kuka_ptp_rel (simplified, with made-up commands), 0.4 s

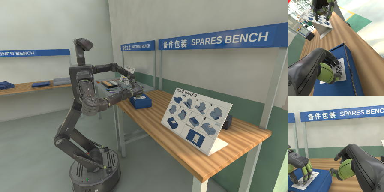R joints 5 69 -23 127 -19 -13 122, 469 -193 200, 48 72 -50, 80 -13 58, 16, tips 16 25 124, 15 68 126, 6 44 74, -10 40 66, -22 39 60. L joints 93 27 -108 91 107 -35 -22, 487 -13 96, 1 -5 -100, -23 97 -5, 26, tips 15 -26 125, 21 -67 125, 4 -67 126, -12 -68 122, -27 -70 110. Torso joints 453. Base. Camera 114 -1333 543, 31 90 -31, 94 -34 -3

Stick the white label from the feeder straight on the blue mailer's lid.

R: PTP_REL {A1 0.38, A2 -0.05, A3 -0.33, A4 -0.25, A5 0.14, A6 0.10, A7 -0.07}
L: PTP_REL {A1 -0.99, A2 -0.25, A3 -0.16, A4 -0.49, A5 -0.51, A6 0.53, A7 -0.25}
L: GRIP(26.0)
